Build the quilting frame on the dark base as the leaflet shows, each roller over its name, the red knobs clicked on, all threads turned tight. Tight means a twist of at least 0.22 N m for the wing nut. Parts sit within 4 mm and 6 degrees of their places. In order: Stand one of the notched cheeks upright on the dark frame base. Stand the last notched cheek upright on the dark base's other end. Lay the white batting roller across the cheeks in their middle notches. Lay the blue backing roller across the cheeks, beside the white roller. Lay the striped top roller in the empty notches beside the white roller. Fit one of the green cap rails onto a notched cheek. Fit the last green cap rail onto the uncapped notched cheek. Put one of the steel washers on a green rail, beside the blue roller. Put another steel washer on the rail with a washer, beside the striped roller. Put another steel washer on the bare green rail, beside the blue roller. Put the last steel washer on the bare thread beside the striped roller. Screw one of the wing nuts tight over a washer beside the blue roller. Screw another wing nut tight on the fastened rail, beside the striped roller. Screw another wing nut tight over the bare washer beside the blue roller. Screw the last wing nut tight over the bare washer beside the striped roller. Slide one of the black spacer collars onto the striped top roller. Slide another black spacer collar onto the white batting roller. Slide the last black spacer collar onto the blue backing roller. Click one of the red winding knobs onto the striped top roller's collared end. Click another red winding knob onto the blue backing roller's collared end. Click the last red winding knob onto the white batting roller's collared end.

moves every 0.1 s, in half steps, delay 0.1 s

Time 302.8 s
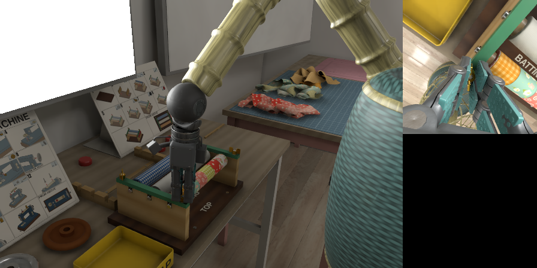C524 R496625439500600499515501599015e564491501

R499500502500384500500
R498498499501382503500e474560584
R499498497501382503500
R500500500500386500500
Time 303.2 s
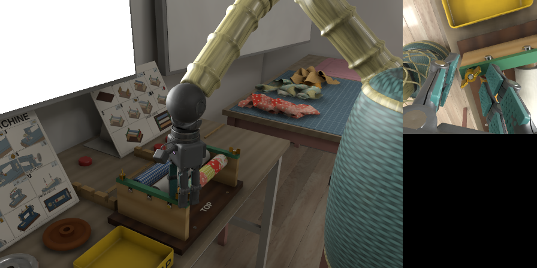C524 R496626439500600500443500582042e560500515

R499500502500388500500e475564562
R498500499500388500500
R500500500500388500500e481562549
R501500498502390501500
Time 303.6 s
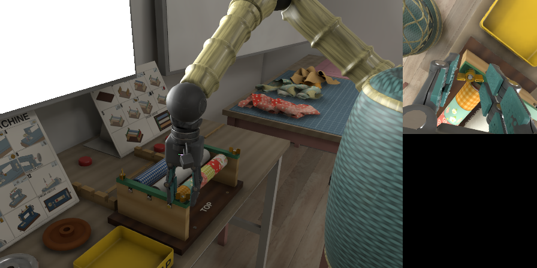C524 R496626439500600499400500509042e555513528

R500500500502390501500e485556538
R500500500500392500500
R500500500500394500500e486554531
R500500500500400500466
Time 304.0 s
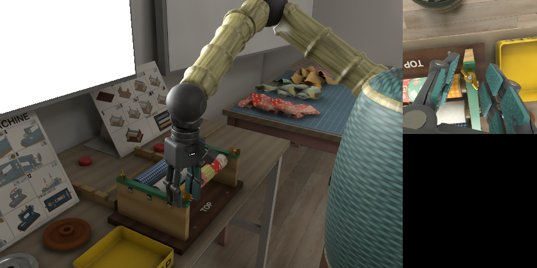C524 R496626439500600500434500425042e551529538

R501500498500468500500e495516509
R501500498500552500500
R501500498500596500500e511454474
R501500498500606500496e513452470
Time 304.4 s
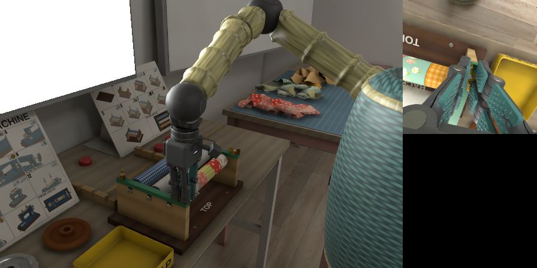C524 R496626439500600500435500424011e551526537

R500500500500608500500
R501500498500608500500e515446462
R501502498500608500504
R500502500500608500500e517444455
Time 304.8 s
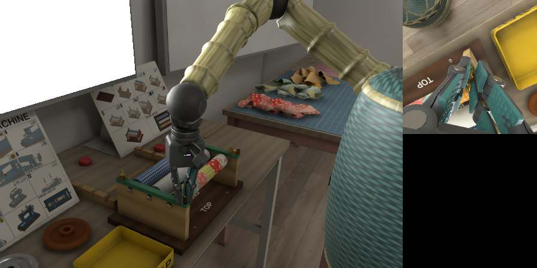C524 R496626439500600500400500496010e555514529

R503502499500610500500
R501502498501614498500e519440439
R501502498499616497500
R503502499500616500500e523440425
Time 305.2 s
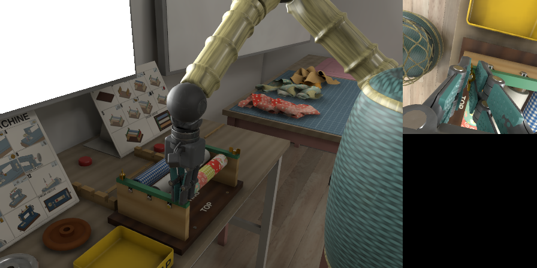C524 R496626439500600499431500573010e559501516

R503502499500618500500
R503504499501618498500
R503504499501594498532e518460425
R501504498501508498500
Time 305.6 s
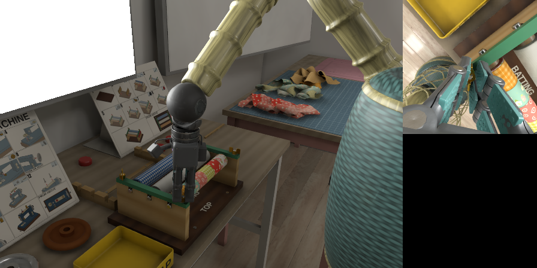C524 R495625439499600499512501599010e565490500

R501502498501424498500
R498498503502388501500e475552583
R500498500501382503500
R501500498500384500500e475562578
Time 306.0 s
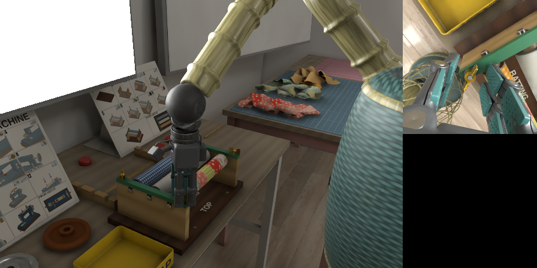C524 R496626439500600500470500595043e561496510

R500500500500384500500
R499500502500384500500e477564563
R500498500502388501500
R499500497502390501500e482560547
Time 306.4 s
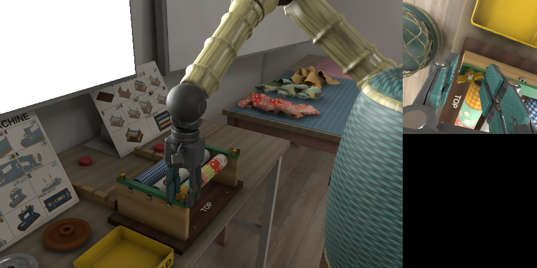C524 R496626439500600500404500526043e555513528

R499500497500392500500
R499500502500396500500e484556539
R500500500500394500500
R501500498500394500500e486552529
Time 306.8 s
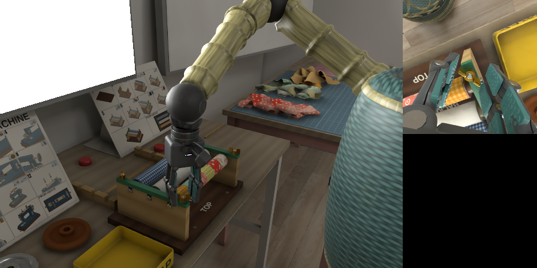C524 R496626439500600500415500447043e551525536

R500500500502394501500e488552528
R500500500500434500466
R501500498500520500500
R501500498500584500500e509460480
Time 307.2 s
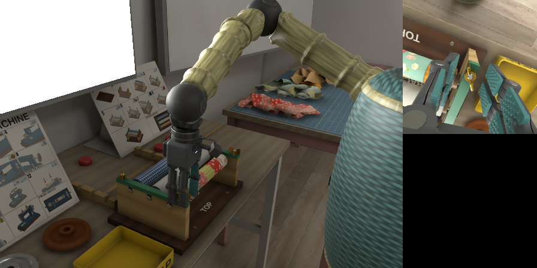C524 R496626439500600499456500410038e550530539

R501500498500604500500
R500502500498606499500e513450470
R500502500498608499496e514450469
R501502498500608500500e515448462
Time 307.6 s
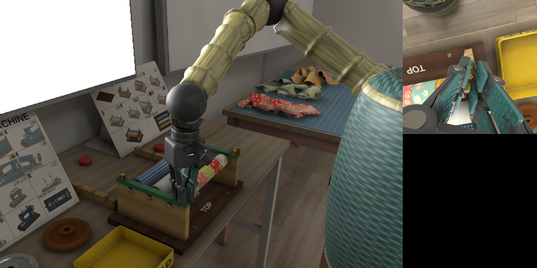C524 R496626439500600499405500467011e553520533

R501502498500608500504
R501502498501610498500e518442450
R501502498501614498500
R503502499501616498500e520440438
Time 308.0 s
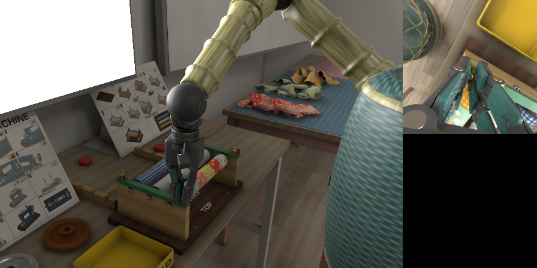C524 R496626439500600499413500549010e557507522

R503502499500616500500
R503504499500616500500e522440423
R503504499501618498500
R503504499501616498500e525448410
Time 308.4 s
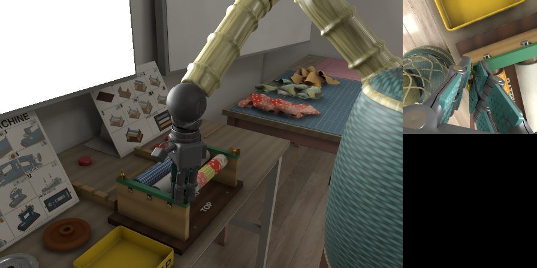C524 R496626439499600499483501598010e563494506

R501504498501582498500
R503504499501534498500
hold
hold
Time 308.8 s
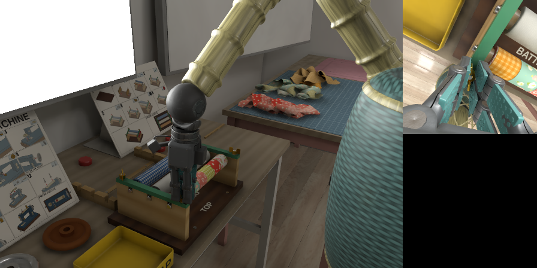C524 R495626439499600499531501595010e565489498

R500500500500500500500
hold
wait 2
R501502498500448500532
R501502498500398500500e472548579
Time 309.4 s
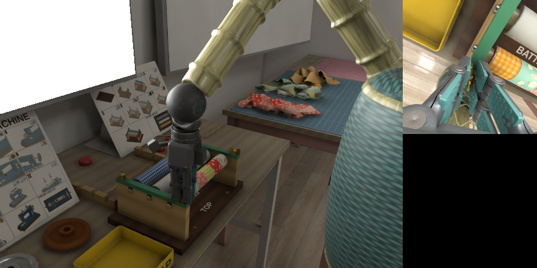C524 R496626439499600500517500599014e564491501

R502502501500382500500
R499500502500382500500e472562583
R501500498502382501500
R500500500502384501500e476564569
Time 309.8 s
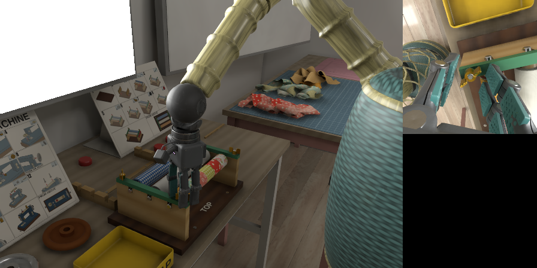C524 R496626439500600500433500574042e558503518

R500500500500386500500
R498500499500388500500e479564555
R499500497500390500500
R501500498500392500500e483556541
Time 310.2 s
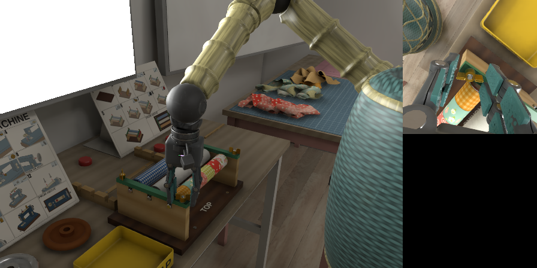C524 R496626439500600500400500497042e554517531

R500500500500394500500
R500500500502394501500e485554533
R500500500502394501500
R500500500500394500500e488550528
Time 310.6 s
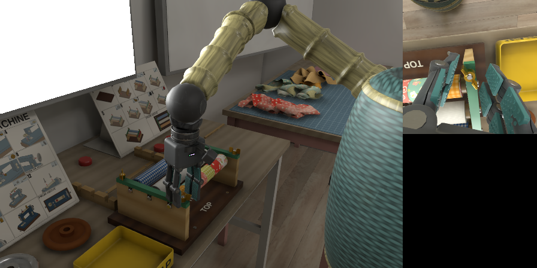C524 R496626439500600500434500425043e551529538

R500500500500428500466
R500502500500508500500e501498498
R501500498500572500500e507468483
R501498498500578500500
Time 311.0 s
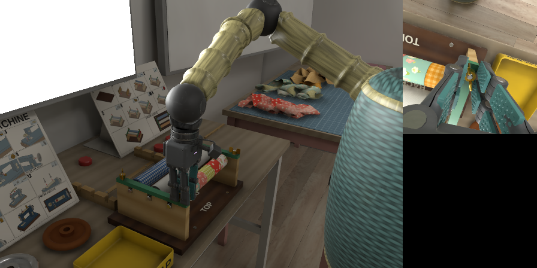C524 R496626439500600500437500422011e550530539

R501498498500564500496e507470483
R501498498500556500500
R501498498500552500500
R501500498500496500504e499502502
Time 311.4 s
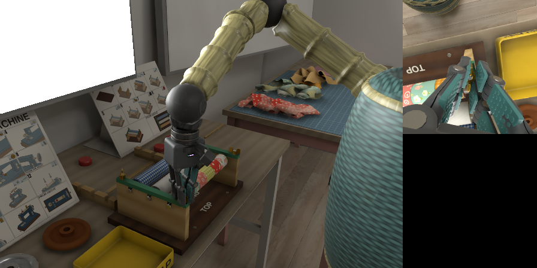C524 R496626439500600500412500452011e552525536

hold
hold
hold
hold
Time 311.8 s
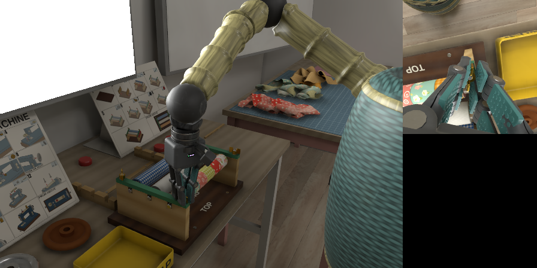C524 R496626439500600500415500447011e551525536

R500500500500498500520
hold
hold
R500498500
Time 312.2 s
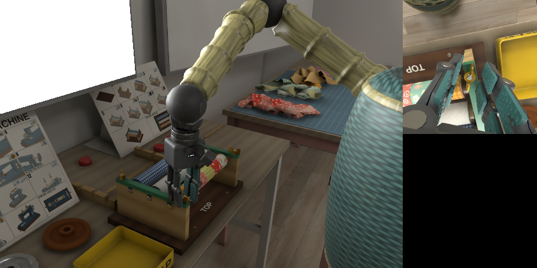C524 R496626439500600500415500447031e551525536

hold
R500486500
R501468503
R508458518500510500500
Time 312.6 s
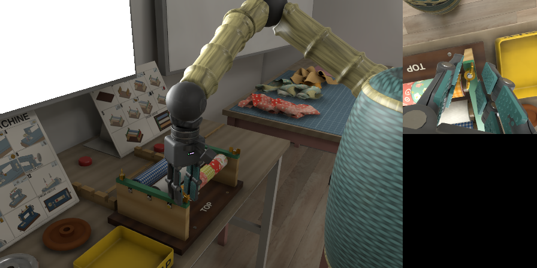C524 R496624439500600500415500447031e552525536

R516456537500524500500e539472528
R522460561500534500500e554472543
R526466582500542500500e568470554
R526480598500546500500e573476561
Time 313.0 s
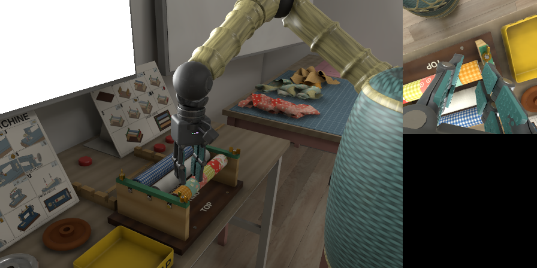C524 R500614452500600500405500469031e565517545

R520494609500544500500e572486563
R515506613501542498500e570494562
R516508611501542498504e569498556
R516506611501542498500e571498553
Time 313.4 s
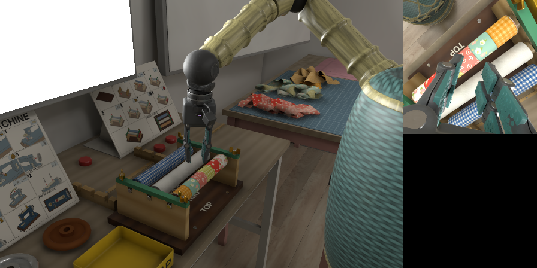C524 R504614476500600500400500502033e581515559

R516506611500542500500e571498549
R516508611500542500500e571502546
R516508611501544498500e568504542
R516510611503548499500e566504538
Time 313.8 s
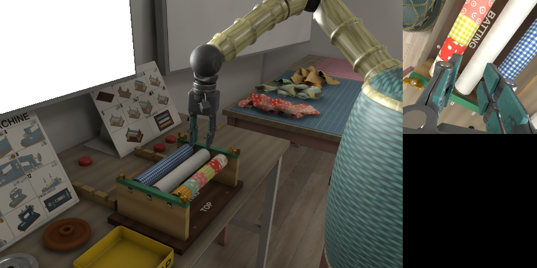C524 R508616501500600499406500534035e597516571

R516512611503548499507e564504533
R516516611500550500500e561506531
R512518611500552500500e553510529
R504526609503550499500e540514523
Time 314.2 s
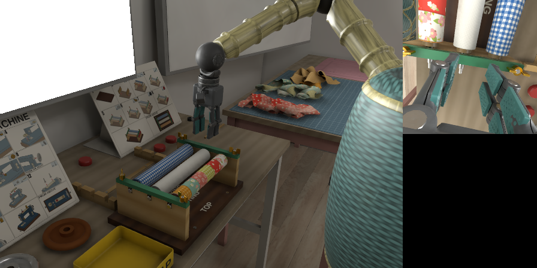C524 R511620526500600499426501567042e610518578

R497536605503548499500e526520520
R487544601501546498500e511522518
R479552599500544500500e498526515
R475556594502542501500e489530515
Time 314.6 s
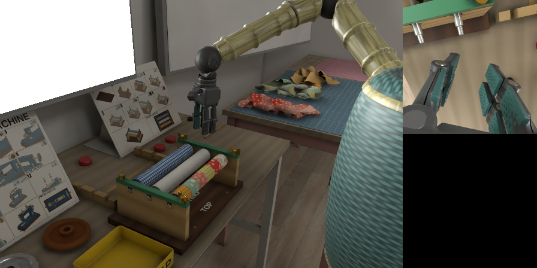C524 R509629549500600499455501589042e614523583

R474558592503540499500e483532513
R474558589502538501500e478532510
R473558586502538501500e476534509
R476548576502534501500e477530507
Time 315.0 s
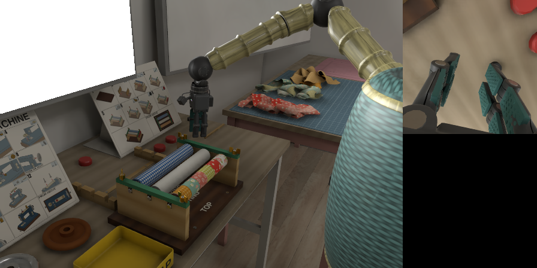C524 R504642570500600499484501599042e610531586

R480542562502528501500e480528507
R484534539502518501500
R492532518502508501500
R497520505
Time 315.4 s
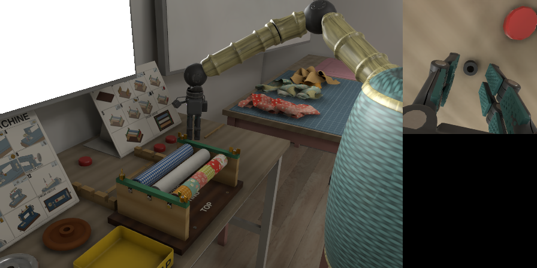C524 R501651580500600499499501600042e607536587

hold
R499498497
R499500497500500500500
hold
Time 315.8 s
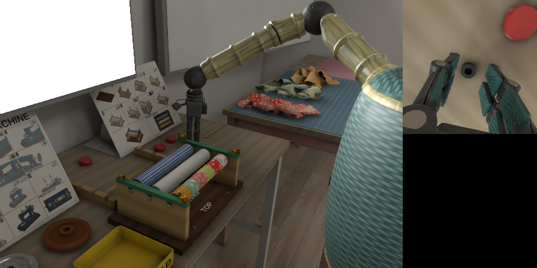C524 R501652579500600500499500600042e606536587

R504512498
R508526498
R508534498500502500500
R503534499
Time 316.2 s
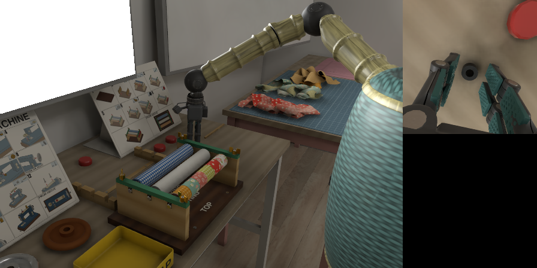C524 R502656579500600500499500600042e605538587

R501522498
hold
hold
R500498500500500500477
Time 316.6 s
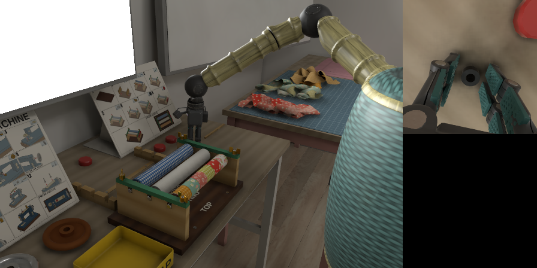C524 R502659579500600500500500600042e604539587

hold
hold
R500500500500500500492
hold
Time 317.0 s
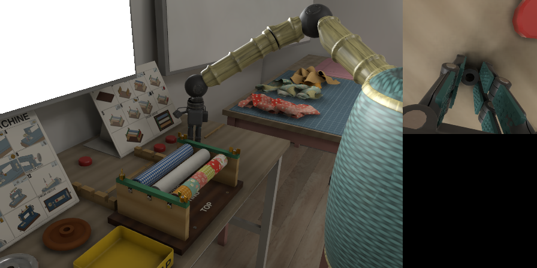C524 R502659579500600499500501600023e605539587

hold
R499482497e510498503
R501466494496500502500
R511464481481504505500
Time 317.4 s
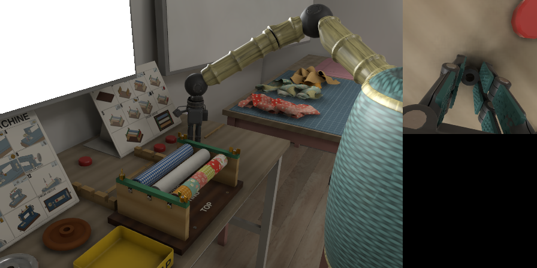C524 R502656579500600498500502600023e607538588

R518472464465510508500
R524478454455512510500
R529482447448512514500e588566544
R530480445445514514500e591576542
